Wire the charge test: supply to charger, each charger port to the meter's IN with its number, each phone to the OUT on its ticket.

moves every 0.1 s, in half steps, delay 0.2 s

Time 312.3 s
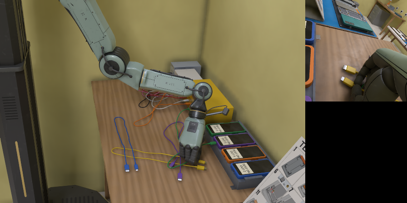C530 R548710505511599497456502410000t522547628i525564630m508552584r487548575e469633548

R500464500t502517490m500500496r500501497
R500476500t502518489i503482489m500500496r500501497
R500488500i503483489r500501497
Rt502514492i502486492m500501497r500501497
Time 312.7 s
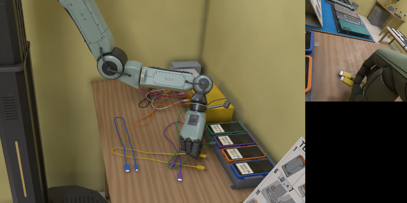C530 R548703505511599497456502410000t523548629i526564631m508552580r487549572e467634548

Rt501510495i502490495r500501497
Ri502491495m500501498r500501498
Rm500501499r500501499
R502494499i501490494m500501500
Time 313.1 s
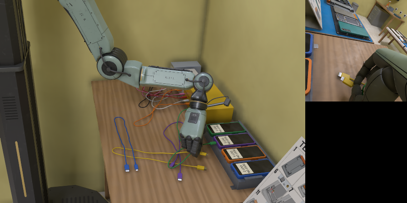C530 R548701505511599497456502410000t523548629i526564631m508553576r487551567e467634549

R503480496499496498500
R502466490500488496500
R502460478501476493500
R506460468502464487500
